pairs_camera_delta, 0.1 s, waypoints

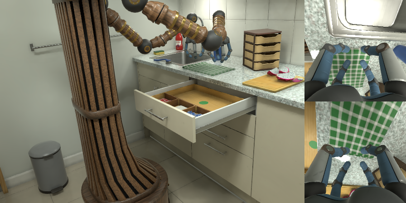R 470 -296 1824, 14 89 43, 99 -16 1, 54, tips 0 -37 179, 37 0 179, 0 37 179, -37 0 179. L 341 -366 2078, 16 89 42, 13 -44 89, 54, tips 0 37 179, 37 0 179, 0 -37 179, -37 0 179. Base. Camera 1413, -8 -93 -35

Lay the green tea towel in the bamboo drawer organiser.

R: position x=+28 y=+6 z=+25 rotation rx=-1.2 ry=+6.2 rz=+3.7 grip=-1 index index_x=+0 index_y=+0 index_z=+0 middle middle_x=+0 middle_y=+0 middle_z=+0 ring ring_x=+0 ring_y=+0 ring_z=+0 | L: position x=+29 y=+12 z=+0 rotation rx=-1.7 ry=+1.4 rz=+2.6 grip=+1 thumb thumb_x=+0 thumb_y=+0 thumb_z=+0 index index_x=+0 index_y=+0 index_z=+0 middle middle_x=+0 middle_y=+0 middle_z=+0 ring ring_x=+0 ring_y=+0 ring_z=+0 | base forward=+0 left=+0 turn_left=+0.0
